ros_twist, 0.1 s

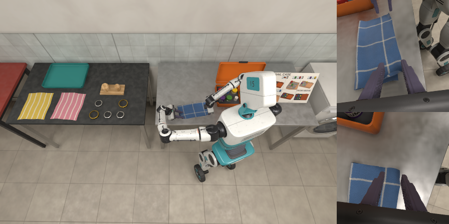R 353 40 48, 10 -20 -98, -96 24 -14, 40. L 408 286 50, -9 -72 -69, -96 25 -14, 40. Base. Camera -288 673 1530, 45 -17 -87, -36 -93 -1

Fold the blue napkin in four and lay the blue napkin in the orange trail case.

right_twist: {linear: {x: 0.038, y: -0.013, z: 0.078}, angular: {x: 0.12, y: 0.13, z: 0.49}}
right_gripper: {position: 0.040}
left_twist: {linear: {x: -0.023, y: -0.050, z: 0.072}, angular: {x: 0.19, y: -0.26, z: -0.39}}
left_gripper: {position: 0.040}
cmd_vel: {linear: {x: 0.000, y: 0.000}, angular: {z: 0.00}}
